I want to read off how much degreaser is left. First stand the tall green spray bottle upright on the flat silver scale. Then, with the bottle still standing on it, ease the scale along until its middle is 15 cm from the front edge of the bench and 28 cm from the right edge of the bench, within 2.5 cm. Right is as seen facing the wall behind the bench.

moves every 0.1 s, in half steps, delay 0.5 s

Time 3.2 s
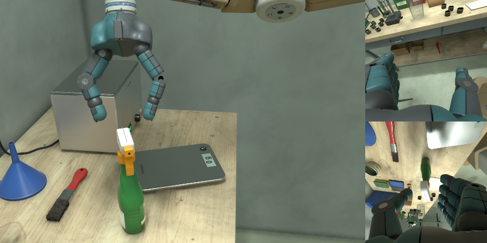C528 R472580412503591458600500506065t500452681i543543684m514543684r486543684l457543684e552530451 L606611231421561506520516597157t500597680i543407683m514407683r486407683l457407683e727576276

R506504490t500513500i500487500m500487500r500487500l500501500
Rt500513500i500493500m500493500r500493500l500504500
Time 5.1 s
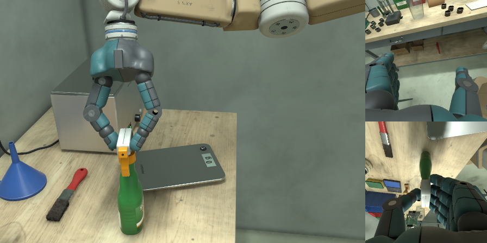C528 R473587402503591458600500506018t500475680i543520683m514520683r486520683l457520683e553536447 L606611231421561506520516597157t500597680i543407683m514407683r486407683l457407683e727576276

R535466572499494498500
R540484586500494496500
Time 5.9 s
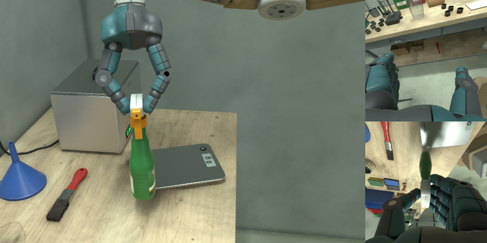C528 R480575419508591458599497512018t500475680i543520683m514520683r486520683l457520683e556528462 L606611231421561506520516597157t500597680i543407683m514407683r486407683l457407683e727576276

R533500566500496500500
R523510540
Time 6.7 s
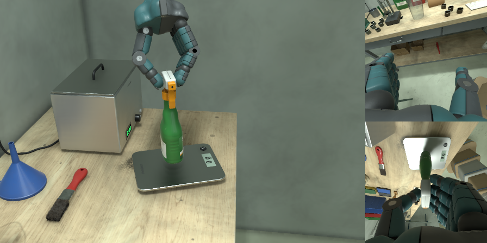C528 R492577450512590459598496519018t500475680i543520683m514520683r486520683l457520683e567522480 L607611231421561506520516597157t500597680i543407683m514407683r486407683l457407683e726576276

hold
hold
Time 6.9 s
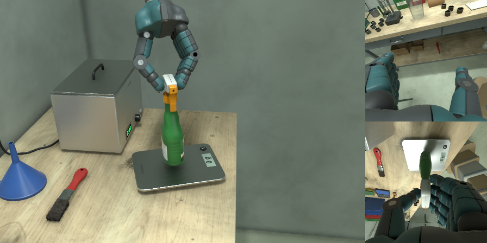C528 R492579450513590459598495520018t500475680i543520683m514520683r486520683l457520683e567522480 L606611231421561506520516597157t500597680i543407683m514407683r486407683l457407683e726576276

R505494497
hold
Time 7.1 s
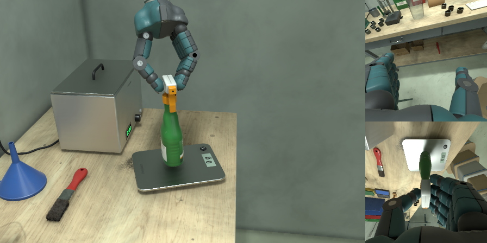C528 R492579450513591459598495520018t500475680i543520683m514520683r486520683l457520683e567522480 L606611231421561506520516597157t500597680i543407683m514407683r486407683l457407683e727576276

hold
hold
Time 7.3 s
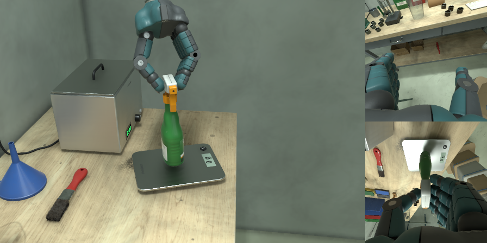C528 R492579450513591460598495520018t500475680i543520683m514520683r486520683l457520683e567522480 L606611231421561506520516597157t500597680i543407683m514407683r486407683l457407683e727576276

hold
R505496501
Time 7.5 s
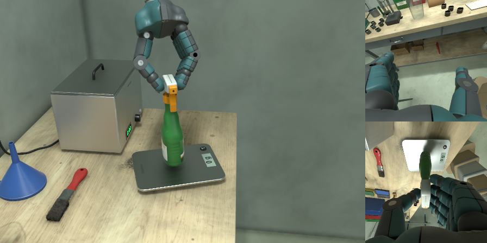C528 R492579450513591460598495520018t500476680i543520683m514520683r486520683l457520683e567522480 L606611231421561506520516597157t500597680i543407683m514407683r486407683l457407683e726576276

R504502500
R504504500
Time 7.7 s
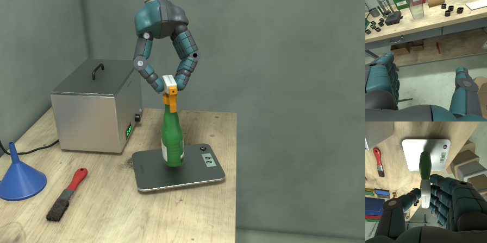C528 R492579450513591460598495520018t500476680i543520683m514520683r486520683l457520683e567523480 L606611231421561506520516597157t500597680i543407683m514407683r486407683l457407683e727576276

R506502499
R507500500
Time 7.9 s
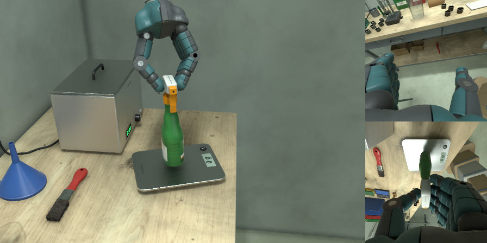C528 R492579450513591460598495520018t500476680i543520683m514520683r486520683l457520683e567522480 L606611231421561506520516597157t500597680i543407683m514407683r486407683l457407683e727576276

R507500500
R505498501
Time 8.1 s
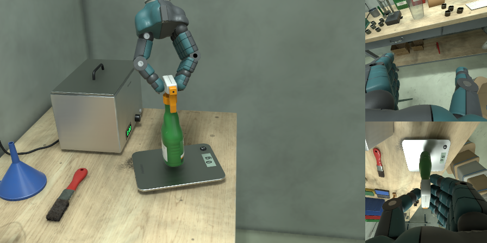C528 R492580450513591460598495520018t500475680i543520683m514520683r486520683l457520683e567523480 L606611231421561506520516597157t500597680i543407683m514407683r486407683l457407683e727576276

R504498500
hold
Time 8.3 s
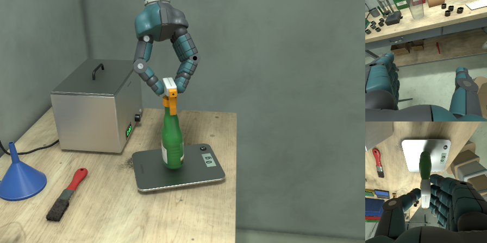C528 R492581450513591460598495520018t500476680i543520683m514520683r486520683l457520683e567524480 L606611231421561506520516597157t500597680i543407683m514407683r486407683l457407683e727576276

R504496500
R504496500
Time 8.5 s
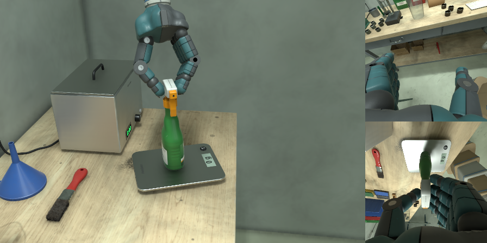C528 R492582450513591460598495520018t500475680i543520683m514520683r486520683l457520683e567524480 L606611231421561506520516597157t500597680i543407683m514407683r486407683l457407683e727576276

R506498499
R507498500
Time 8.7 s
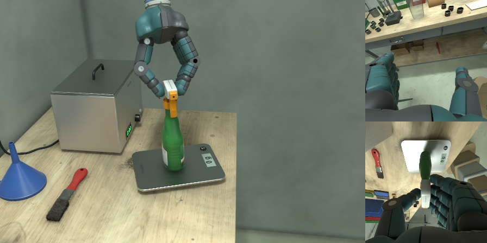C528 R492583450513591460598495520018t500476680i543520683m514520683r486520683l457520683e567524480 L606611231421561506520516597157t500597680i543407683m514407683r486407683l457407683e727576276

R506492499
R504492500t500518493m500491497r500491497l500491497
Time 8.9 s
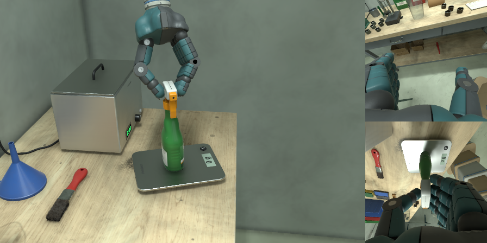C528 R492583450513591460598495520018t500475680i543520683m514520683r486520683l457520683e567525479 L606611231421561506520516597157t500597680i543407683m514407683r486407683l457407683e727576276

hold
hold
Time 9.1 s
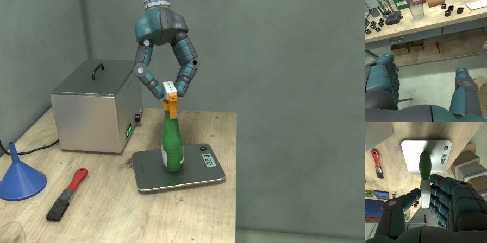C528 R492583450513591460598495520018t500476680i543520683m514520683r486520683l457520683e567525479 L606611231421561506520516597157t500597680i543407683m514407683r486407683l457407683e727576276

hold
hold
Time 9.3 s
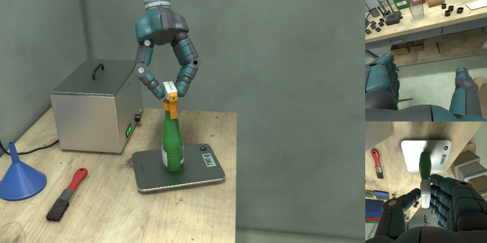C528 R492583450513591460598495520018t500476680i543520683m514520683r486520683l457520683e567525479 L607611231421561506520516597157t500597680i543407683m514407683r486407683l457407683e726576276

Rt500515495i500493498m500492498r500492498l500493498
R506498499t500506498i500497499m500497499r500497499l500497499
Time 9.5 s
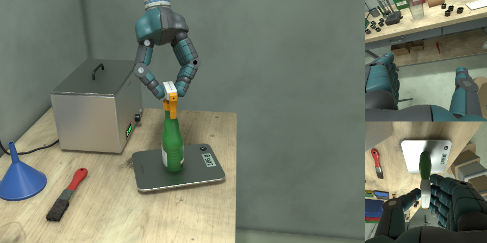C528 R492583450513591459598495520018t500476680i543520683m514520683r486520683l457520683e567525479 L606611231421561506520516597157t500597680i543407683m514407683r486407683l457407683e726576276

Rt500499500i500501500m500501500r500501500l500501500
Rt500499500
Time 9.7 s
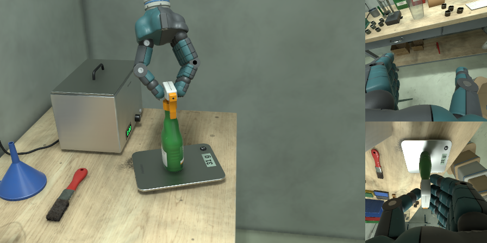C528 R492583450513591460598495520018t500476680i543520683m514520683r486520683l457520683e567525479 L606611231421561506520516597157t500597680i543407683m514407683r486407683l457407683e726576276

R507492492503500501500t500498500i500502500m500502500r500502500l500502500
R509488479504500500500t500498500i500502500m500502500r500502500l500502500
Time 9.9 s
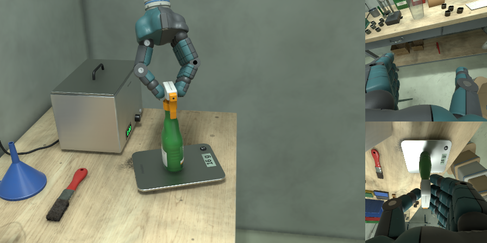C528 R492583450513591460598495520018t500476680i543520684m514520684r486520684l457520684e567525479 L606611231421561506520516597157t500597680i543407683m514407683r486407683l457407683e727576276

R514480460508502502500t500495500i500505500m500505500r500505500l500505500
R518476443513504502500t500490500i500510500m500510500r500510500l500510500
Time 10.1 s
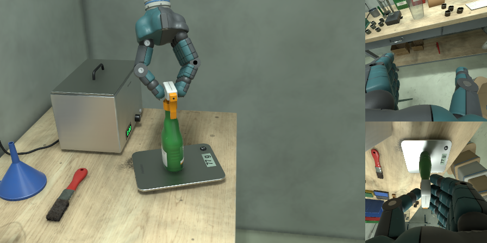C528 R492583450513591460598495520020t500475680i543520684m514520684r486520684l457520684e567525480 L607611231421561506520516597157t500597680i543407683m514407683r486407683l457407683e726576276

R522478434516510504500t500485500i500515500m500515500r500515500l500515500
R520488431517516506500t500487500i500514500m500514500r500514500l500514500
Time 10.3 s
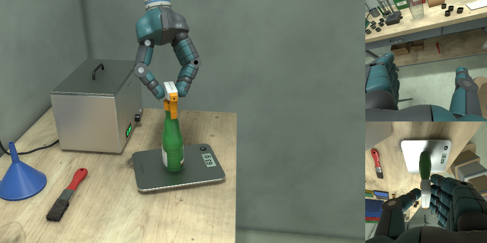C528 R492583449513591460598495520022t500474680i543522684m514522684r486522684l457522684e567525480 L606611231421561506520516597157t500597680i543407683m514407683r486407683l457407683e726576276

R520506434517520506500
R516522440517524509500
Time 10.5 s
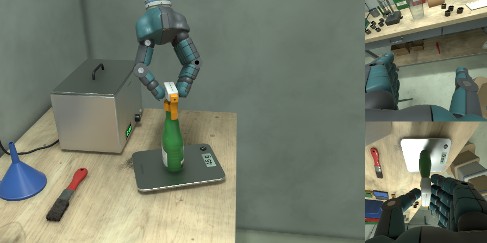C528 R493582445512592463598495519026t500472680i543524684m514524684r486524684l457524684e568524480 L606611231421561506520516597157t500597680i543407683m514407683r486407683l457407683e726576276

R512532449516526512500
R511534459513524511500
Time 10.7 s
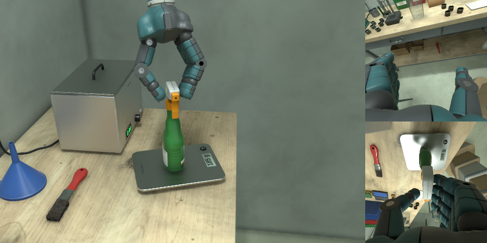C528 R495580438510594468599495516040t500466680i543531684m514531684r486531684l457531684e568524481 L606611231421561506520516597157t500597680i543407683m514407683r486407683l457407683e726576276

R508524470508518509500
R505512481504510507500t500499500
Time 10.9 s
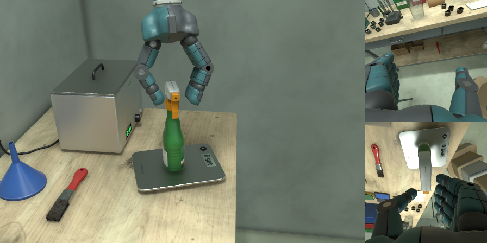C528 R497580431505597475600497508054t500459681i543539684m514539684r486539684l457539684e569526481 L607611231421561506520516597157t500597680i543407683m514407683r486407683l457407683e726576276

R505502493502504503500
hold
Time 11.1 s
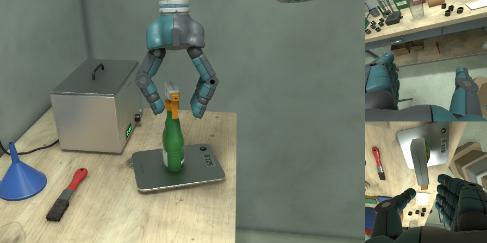C528 R497584425499598481600501498057t500458680i543540684m514540684r486540684l457540684e569530480 L606611231421561506520516597157t500597680i543407683m514407683r486407683l457407683e726576276

hold
hold
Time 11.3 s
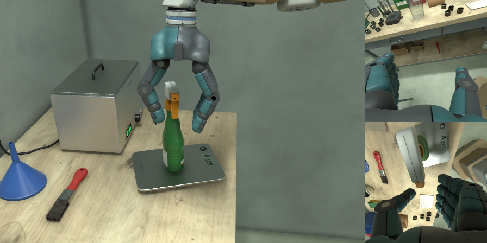C528 R498588422494599485599505491057t500457680i543540684m514540684r486540684l457540684e570534479 L606611231421561506520516597157t500597680i543407683m514407683r486407683l457407683e726576276

hold
R503496501
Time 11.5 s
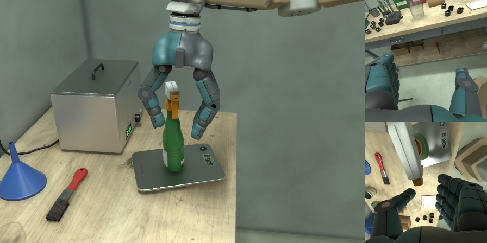C528 R498588421492599486599506489058t500457680i543540684m514540684r486540684l457540684e570535478 L606611231421561506520516597157t500597680i543407683m514407683r486407683l457407683e726576276

R504498502
hold
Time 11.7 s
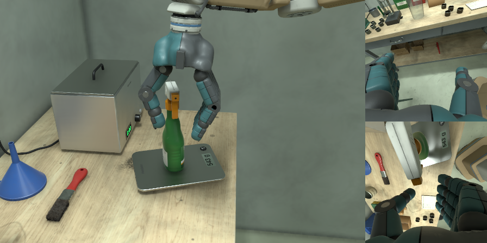C528 R498588421492599486599506489058t500457680i543540684m514540684r486540684l457540684e570535478 L606611231421561506520516597157t500597680i543407683m514407683r486407683l457407683e726576276

hold
hold
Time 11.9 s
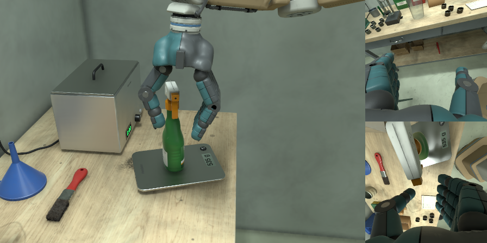C528 R498588421492599486599506489058t500457680i543540684m514540684r486540684l457540684e570535478 L606611231421561506520516597157t500597680i543407683m514407683r486407683l457407683e726576276

R504498495501502502500t500505500i500494499m500494499r500494499l500494499
R505502493502506503500
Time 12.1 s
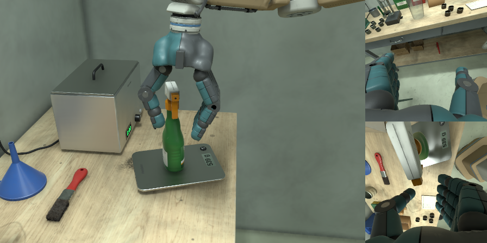C528 R498589421492599486599506489058t500457680i543540684m514540684r486540684l457540684e570535478 L606611231421561506520516597157t500597680i543407683m514407683r486407683l457407683e726576276

R505510485504510507500t500505500i500494500m500494500r500494500l500494500
R507520480508514509500t500505500i500495500m500495500r500495500l500495500
R507530473509518511500t500505500i500495500m500495500r500495500l500495500
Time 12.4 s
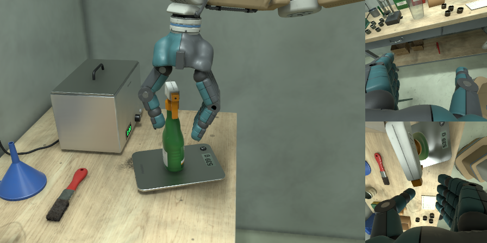C528 R498589421492599486599506489058t500457680i543540684m514540684r486540684l457540684e570535478 L606611231421561506520516597157t500597680i543407683m514407683r486407683l457407683e726576276

R504538470509522516500t500505500i500495500m500495500r500495500l500495500
R498550469508524518500t500505500i500495500m500495500r500495500l500495500
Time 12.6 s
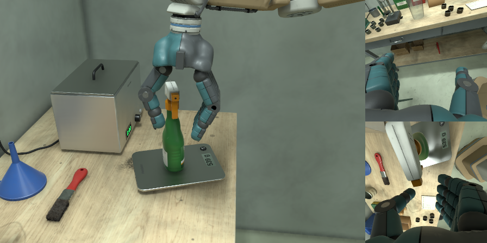C528 R498589420491599486599507488054t500458680i543538684m514538684r486538684l457538684e570536478 L606611231421561506520516597157t500597680i543407683m514407683r486407683l457407683e726576276

R492560470507526521500t500505500i500495500m500495500r500495500l500495500
R478570478505526520500t500505500i500495500m500495500r500495500l500495500
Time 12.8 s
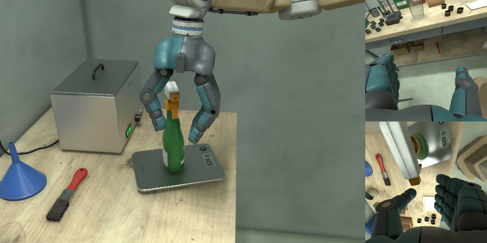C528 R498591419488599489598510484048t500461681i543534684m514534684r486534684l457534684e570540476 L606611231421561506520516597157t500597680i543407683m514407683r486407683l457407683e726576276

R465578488502522520500t500505500i500495500m500495500r500495500l500495500
R457580497501518518500t500505500i500495500m500495500r500495500l500495500
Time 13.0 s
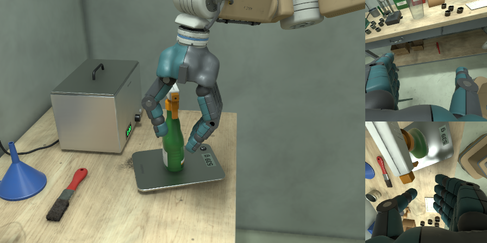C528 R498595416483598493596515477042t500463681i543532683m514532683r486532683l457532683e571547473 L606611231421561506520516597157t500597680i543407683m514407683r486407683l457407683e726576276

R456574504500514516500t500505500i500495500m500495500r500495500l500495500
R464560509500510512500t500505500i500495500m500495500r500495500l500495500
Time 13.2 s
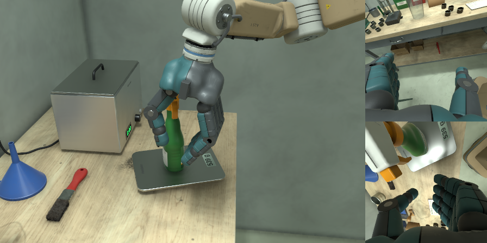C528 R497601412476597498592522469037t500466680i543529683m514529683r486529683l457529683e574556467 L606611231421561506520516597157t500597680i543407683m514407683r486407683l457407683e726576276

R473548509499508510500t500505500i500495500m500495500r500495500l500495500
R483532507t500505500i500495500m500495500r500495500l500495500
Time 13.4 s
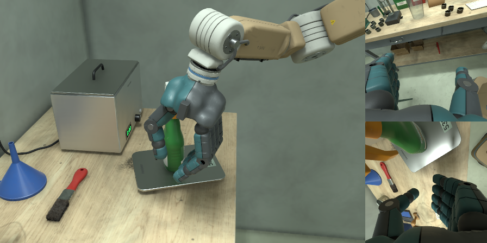C528 R494609410469595502587529461031t500468680i543526683m514526683r486526683l457526683e577563461 L606611231421561506520516597157t500597680i543407683m514407683r486407683l457407683e726576276

R491520505499502505500t500505500i500495500m500495500r500495500l500495500
R496506505t500505500i500495500m500495500r500495500l500495500
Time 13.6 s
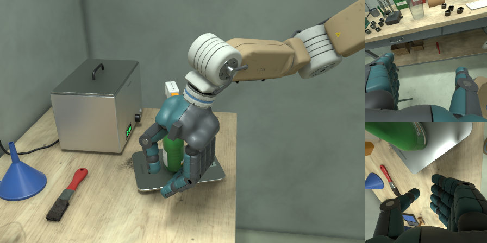C528 R489618410464593505583534455026t500471680i543523683m514523683r486523683l457523683e579568456 L606611231421561506520516597157t500597680i543407683m514407683r486407683l457407683e726576276

Rt500505500i500495500m500495500r500495500l500495500
R503496501500500500500t500505500i500495500m500495500r500495500l500495500
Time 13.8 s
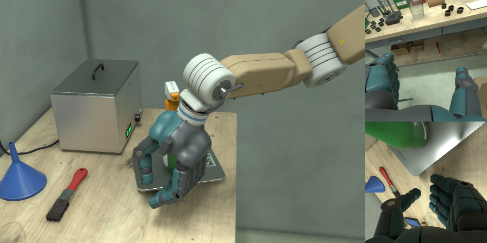C528 R485625411461592506580537452020t500473680i543520683m514520683r486520683l457520683e579570454 L606611231421561506520516597157t500597680i543407683m514407683r486407683l457407683e726576276

R503496501t500505500i500495500m500495500r500495500l500495500
Rt500505500i500496500m500496500r500496500l500496500
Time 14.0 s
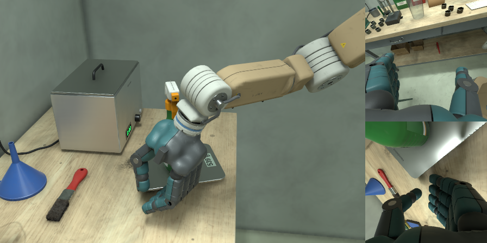C528 R483628411459591506578538451015t500476680i543517683m514517683r486517683l457517683e580571453 L606611231421561506520516597157t500597680i543407683m514407683r486407683l457407683e727576276

Rt500505500
R503500501t500505500
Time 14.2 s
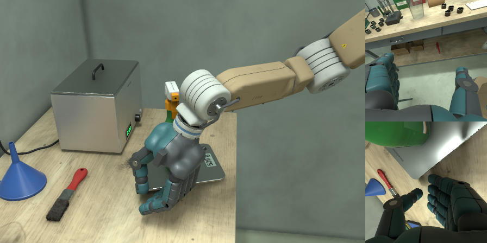C528 R482629412458590506578539451009t500478680i543514683m514514683r486514683l457514683e580571453 L606611231421561506520516597157t500597680i543407683m514407683r486407683l457407683e727576276

R503504501t500505500
R503506501t500502499i500499500m500499500r500499500l500499500
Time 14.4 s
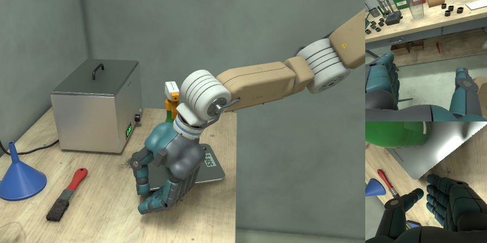C528 R482629412458591506578539451004t500481680i543511683m514511683r486511683l457511683e580571453 L606611231421561506520516597157t500597680i543407683m514407683r486407683l457407683e726576276

R501506502t500507497i500496499m500496499r500496499l500496499
R503506501t500513494i500494498m500494498r500494498l500494498
